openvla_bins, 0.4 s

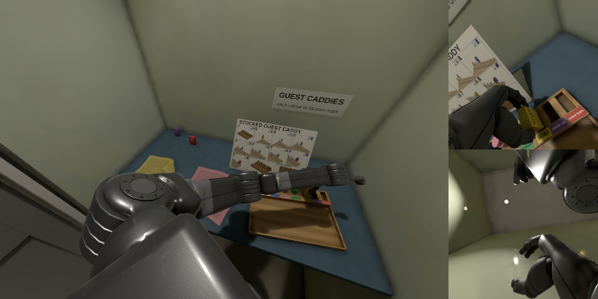R 363 254 87, 68 -73 -2, -54 -49 -68, 50, tips 15 14 124, 24 79 125, 6 80 125, -10 40 66, -22 39 59. L 396 171 699, -2 77 64, -19 62 -76, 41, tips 15 -14 125, 24 -69 126, 6 -69 126, -10 -43 56, -22 -42 51. Base. Head 48 43. Camera 688, 0 -74 -68

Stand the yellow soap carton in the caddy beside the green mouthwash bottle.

128 128 128 128 128 128 133 128 128 128 128 128 128 128 128 128 128 128 128 128 128 128 128 133 132 128 128 128 67 128 128 128 128 128 128 128 128 128 128 128 128 128 128 128 128 128 128 128 128
